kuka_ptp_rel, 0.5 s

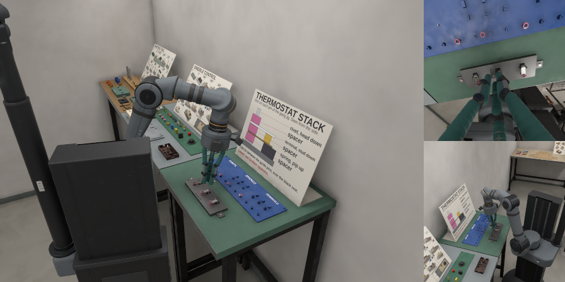R joints 7 98 16 90 -38 102 87, 109 -295 61, -7 20 -98, -68 -73 -10, 14. Torso joints 585. Base. Camera -784 -145 713, 86 -16 -48, -19 -98 -1

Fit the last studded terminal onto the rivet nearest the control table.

PTP_REL {A1 -6.99, A2 1.11, A3 -2.39, A4 7.47, A5 1.04, A6 -2.08, A7 6.92}
GRIP(0.0)
